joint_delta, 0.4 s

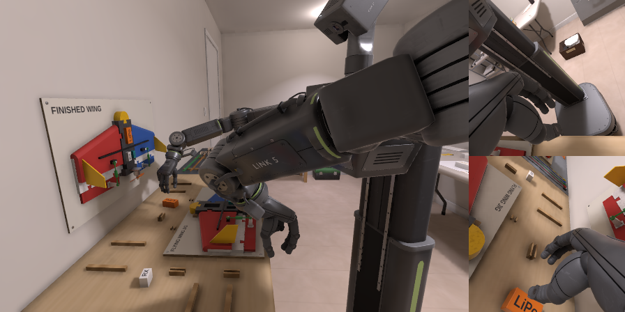R joints 77 54 -93 60 125 -55 -67, 594 -346 95, 0 0 -100, 52 85 0, 42, tips 12 12 105, 20 67 106, 5 67 106, -8 34 55, -18 33 50. L joints 107 50 -125 114 128 -80 -116, 343 200 151, 0 0 -100, 97 25 0, 22, tips 13 -22 104, 20 -56 105, 6 -56 105, -8 -34 55, -18 -33 50. Torso joints 787. Base. Camera 489 564 426, -17 -96 -23, -98 18 -3

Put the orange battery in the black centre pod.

R448437537325537455383513t500494500i500506500m500506500r500500500l499500499 L500500500501500500500501t500500500i500499500r500500500l500500500 B500500500
